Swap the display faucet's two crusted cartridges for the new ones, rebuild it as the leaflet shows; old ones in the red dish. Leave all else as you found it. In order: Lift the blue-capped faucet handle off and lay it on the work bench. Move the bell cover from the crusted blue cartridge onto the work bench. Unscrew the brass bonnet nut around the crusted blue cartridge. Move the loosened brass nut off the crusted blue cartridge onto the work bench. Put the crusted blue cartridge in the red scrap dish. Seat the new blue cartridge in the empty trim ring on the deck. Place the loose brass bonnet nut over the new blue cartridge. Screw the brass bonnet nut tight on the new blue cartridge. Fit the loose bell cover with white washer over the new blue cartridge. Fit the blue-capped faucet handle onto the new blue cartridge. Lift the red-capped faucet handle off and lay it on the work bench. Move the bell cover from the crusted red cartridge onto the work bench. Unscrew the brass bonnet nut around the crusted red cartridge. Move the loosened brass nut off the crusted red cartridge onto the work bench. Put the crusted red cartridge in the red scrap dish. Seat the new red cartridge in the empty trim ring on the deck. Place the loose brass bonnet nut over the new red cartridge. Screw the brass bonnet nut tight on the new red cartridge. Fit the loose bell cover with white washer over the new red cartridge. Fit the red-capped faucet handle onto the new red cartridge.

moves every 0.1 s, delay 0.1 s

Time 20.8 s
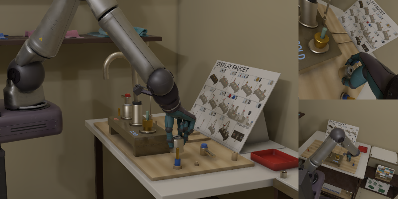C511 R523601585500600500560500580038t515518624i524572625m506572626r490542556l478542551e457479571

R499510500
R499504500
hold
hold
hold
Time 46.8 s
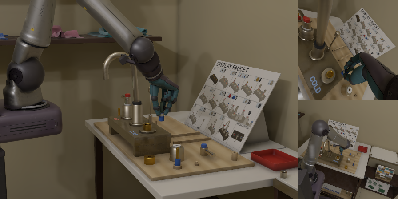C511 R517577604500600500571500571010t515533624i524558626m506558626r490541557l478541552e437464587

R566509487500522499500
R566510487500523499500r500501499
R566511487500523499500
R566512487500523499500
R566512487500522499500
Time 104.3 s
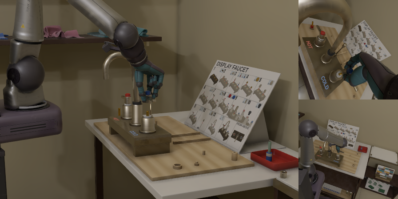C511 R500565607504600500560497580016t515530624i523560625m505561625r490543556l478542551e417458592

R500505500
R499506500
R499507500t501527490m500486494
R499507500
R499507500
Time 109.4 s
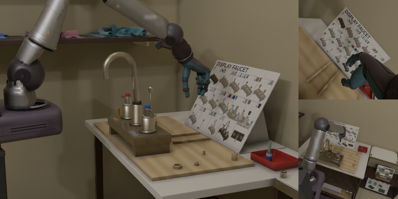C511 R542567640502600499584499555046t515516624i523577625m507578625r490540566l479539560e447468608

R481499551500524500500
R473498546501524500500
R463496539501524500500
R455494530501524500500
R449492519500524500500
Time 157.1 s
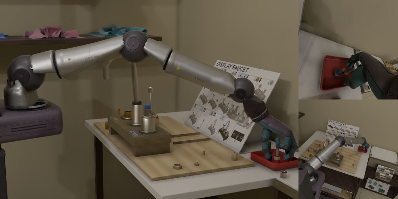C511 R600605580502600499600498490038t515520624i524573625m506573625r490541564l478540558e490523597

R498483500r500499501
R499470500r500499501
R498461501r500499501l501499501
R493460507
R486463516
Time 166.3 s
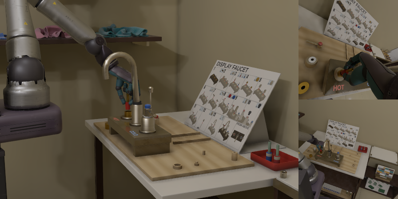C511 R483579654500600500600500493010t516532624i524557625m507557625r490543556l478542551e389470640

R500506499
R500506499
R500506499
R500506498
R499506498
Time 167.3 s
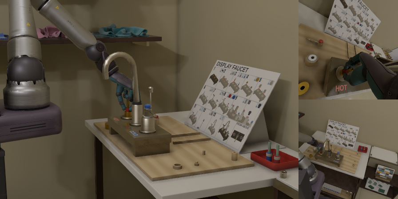C511 R483584654500600500600500493010t516532624i524557625m507557625r490543556l478542551e392471644

hold
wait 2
Rt501509498
Rt500504499i499498499m500498499
Rt500499500i500501500m500501500
Rt500497500i500503500m500503500
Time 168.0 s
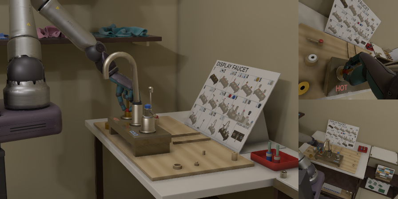C511 R483584654500600500600500493011t516531624i524558625m507557625r490543556l478542551e392471644

Rt500496500i500505500m500505500
R500500498t500486500i501517500m500518500r500500503l500498502
Rt500482500i500521500m500522500r500499504l501498503
Rt500487500r500497504l501498506
Rm500507500r500499505
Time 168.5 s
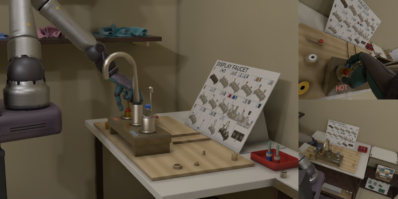C511 R482584654500600500600500493051t515514624i524580626m507580625r490541560l479539555e392471644

Rr500499505l500499503
Rr500500504l500500502
Rl500500502
hold
Rr500500501
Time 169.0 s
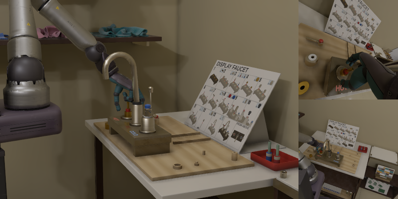C511 R482584654500600500600500493054t515512624i524582625m507582625r490540566l478539559e392471644

R500499499
R500493499
R500484499
R500472499
R499463499
R494464506
R486472514
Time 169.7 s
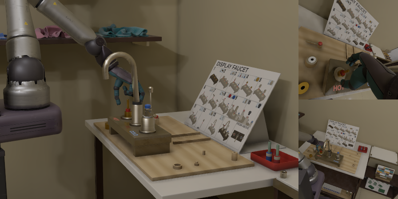C511 R482575654500600500600500493054t515512624i524582625m507582625r490540566l478539559e386468637

R476490527
R467508538
R463526543
R463539543501499500500
R469550535
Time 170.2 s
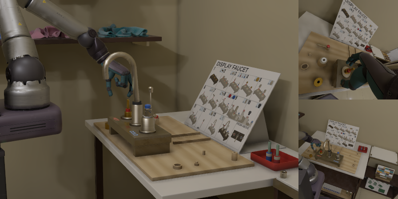C511 R470577669500600499600500493054t515512624i524582625m507582625r490540566l478539559e374476642

R476557527
R484553517
R491542509
R496525503
R499512500
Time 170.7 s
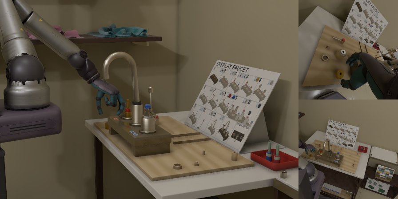C511 R463597677500600500600500493054t515512624i524582625m507582625r490540566l478539559e372487655

hold
hold
hold
R500503499t500504500i500496500m500496500
R499508499t500505500i500495500m500495500
R499514499t499505500i500495500m500495500
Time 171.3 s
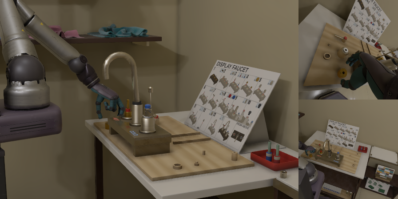C511 R463598677500600500600500494050t516514624i524579625m507579625r490540566l478539559e373488657

R500517499t499504500i500495500m500495500
R500517498t500504500i500495500m500495500
R500515498i500494500m500495500
R500509499500500500500t500504500i500494500m500495500
R500504499t500504500i500494500m500495500
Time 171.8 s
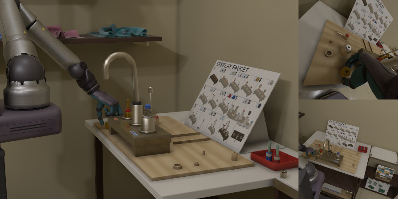C511 R463605677500600500600500494035t515520624i524570626m507571625r490540566l478539559e374492661

Rt500504500i500494500m500495500
Rt500504500i500494500m500495500
Rt500503499i499498499m500498499
Rt501511498i499496498m499496498r500500498l501501498
Rt502519495i498493497m499493496r500500497
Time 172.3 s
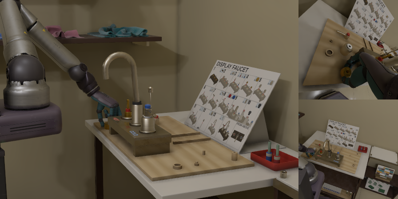C511 R463606677500600500600500494029t515522624i524566625m507567625r490540566l478539559e374492661

Rt502521495i499491498m499492497r500500497l501500497
R500495499i499490498m500491497r500500497l500500498
R500489499t501519495r500500497l500500498
R501476498500498500500m500490497r500500497l500500498
R502463497500496500500i498490497r500500497l501501498
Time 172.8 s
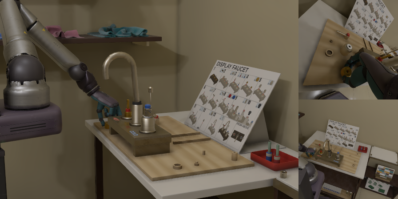C511 R463603677500600500600500494027t515524624i524565626m506567625r490540561l479540555e374490659

R504449494500493500500
R507441490500490500500r500501497l500501498
R512438484500488500500
R517441478500488500500
R525448470500488500500r499501499l500501498
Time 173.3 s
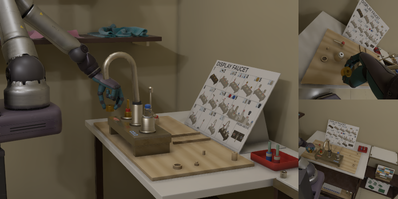C511 R466580673500600500600500508027t515524624i524565626m506567625r490541557l479541552e376473640

R530457463500488500500
R535471457500488500500
R536485455500489500500r500502499
R530498463
R521506475
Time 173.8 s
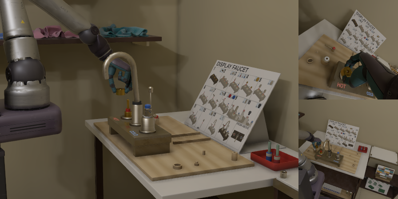C511 R479568659499600500597500523027t515524624i524565626m506567625r490543556l478542551e392460619

R510507487
hold
hold
hold
hold
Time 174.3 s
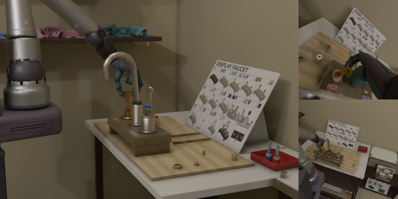C511 R482570654500600500597500524027t515524624i524565626m506567625r490543556l478542551e396460618

R500501499
R500503499
R500506499
R501507499
R501507499
R501507499
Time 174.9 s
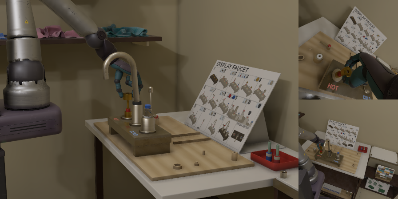C511 R482572654500600500597500524027t515524624i524565626m506567625r490543556l478542551e397460621

R500507500
R500507500
R500506499
R500506499
R500506498
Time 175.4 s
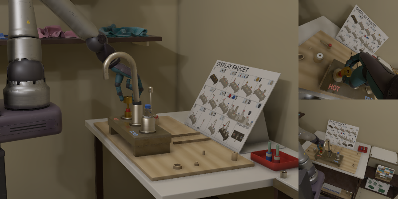C511 R483575654500600500597500524027t515524624i524565626m506567625r490543556l478542551e399461623

R500507499
R500507499
R500506499
R500506499
R500506498
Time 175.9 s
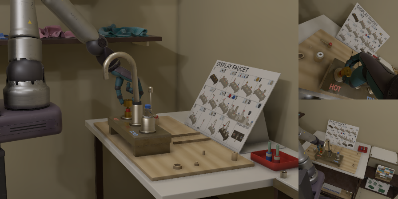C511 R483578654500600500597500524027t515524624i524565626m506567625r490543556l478542551e401461626

R500506498t500519495
R500506499
R500506499
R500506499
R500506499
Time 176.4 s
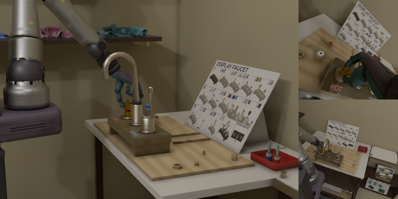C511 R483581654500600500597500524027t514524624i524565625m506567625r490543556l478542551e403462628

R500506499
R500506499500501500500
R500504498500507500500
R500502498500512500500
R500500498500516500500
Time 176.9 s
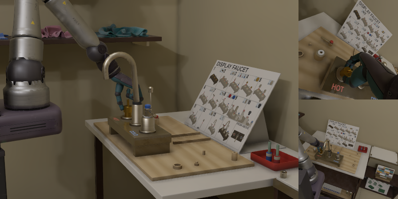C511 R483583654500600500598500520027t514524624i524565625m506567625r490543556l478542551e401464633

R500500498500518500500
R500500499500519500500t503519495
R500500499500517500500
R500499499500511500500
hold
